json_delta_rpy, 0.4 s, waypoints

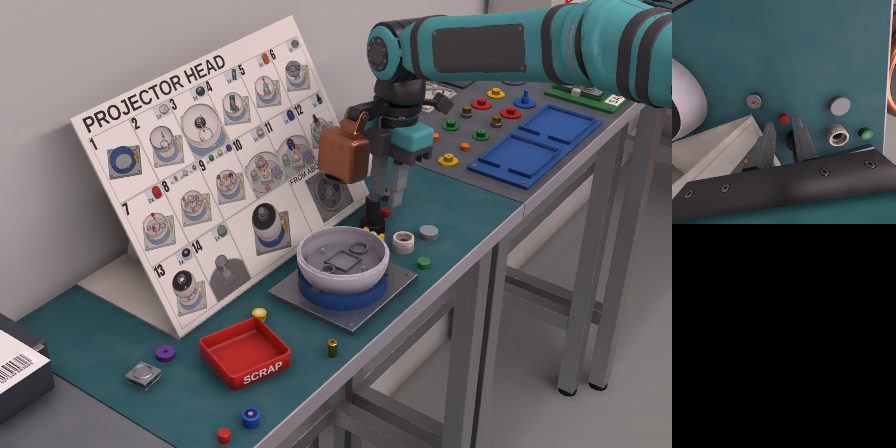R 733 -129 38, 1 10 -99, -100 1 0, 24. Camera -72 837 803, 57 -61 -55, -73 -69 1

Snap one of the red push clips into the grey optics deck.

{"arm": {"position": {"x": -0.1, "y": 0.1, "z": -21.2}}}
